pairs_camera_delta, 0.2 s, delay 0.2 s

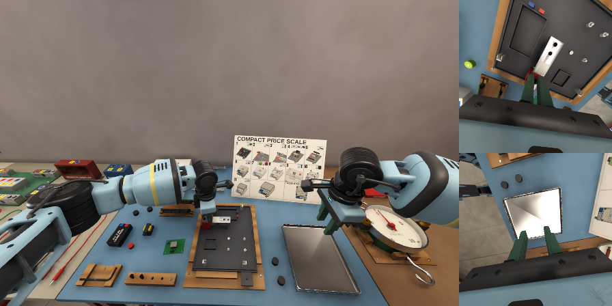R 276 205 447, -1 83 55, 2 -55 83, 33. L -77 241 586, 0 84 54, 20 53 -82, 8. Base. Camera 601, 0 -84 -55

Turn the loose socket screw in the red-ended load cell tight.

R: position x=+0 y=+0 z=+0 grip=-1 | L: position x=+0 y=+2 z=-3 rotation rx=+0.1 ry=+36.9 rz=+23.7 grip=-3 | base forward=+0 left=+0 turn_left=+0.0
